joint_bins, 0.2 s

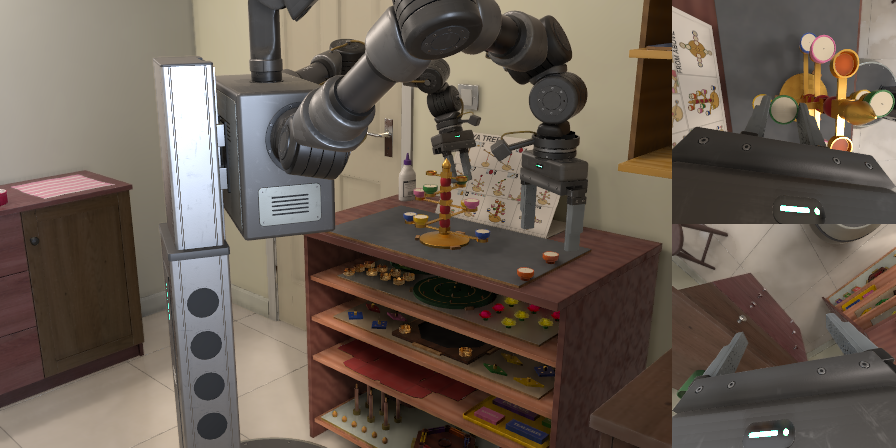R joints -12 127 11 118 -67 29 132, 381 -495 271, 0 0 -100, 0 100 0, 110. L joints 107 38 -115 81 -58 28 -119, 624 272 170, 8 -37 -92, -98 -21 0, 37. Torso joints 632. Base. Camera -263 -1435 619, 29 91 -29, 95 -30 -2

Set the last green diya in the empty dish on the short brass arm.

128 128 128 128 128 128 128 255 128 129 129 130 128 127 129 110 128 128 128 128
